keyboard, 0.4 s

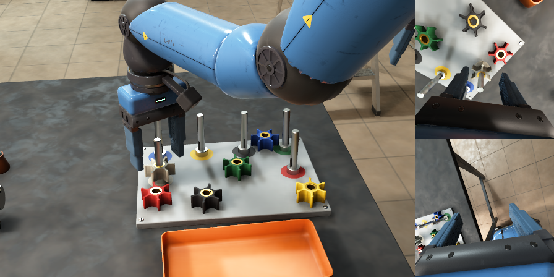R 355 400 902, -18 94 29, 98 20 -5, 94. L -94 500 785, 0 100 1, -85 0 -52, 62. Camera 571, -1 52 86, 100 3 0

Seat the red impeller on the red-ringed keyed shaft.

L> a1 f15 s44 e17
